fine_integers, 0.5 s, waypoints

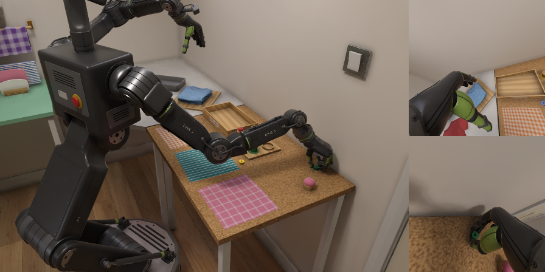R 487 -647 16, 0 -2 -100, 44 -90 2, 15, tips 15 29 124, 24 57 126, 7 60 125, -10 40 66, -21 39 60. L 480 -63 366, 0 0 -100, -100 0 0, 96, tips 15 12 123, 21 -106 124, 4 -106 125, -13 -107 122, -28 -104 102. Base. Camera -513 -910 731, 66 53 -52, 62 -78 -1
48684,-64739,1556,30390,7072,-107,1511,1540,2880,12448,2393,5736,12599,653,6045,12546,-1025,4039,6598,-2114,3869,5972,47975,-6327,36590,22218,-22209,-40,9600,1507,1198,12309,2108,-10569,12422,398,-10623,12529,-1253,-10686,12156,-2815,-10440,10220,0,0,0

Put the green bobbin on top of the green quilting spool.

48689,-64779,1456,30394,7073,-111,0,1518,3397,12302,2348,5568,12496,654,5891,12403,-1021,4038,6144,-2123,3929,5603,47975,-6345,36586,22221,-22203,-22,9600,1507,1198,12309,2108,-10569,12422,398,-10623,12529,-1253,-10687,12156,-2815,-10440,10220,-4,-5,2
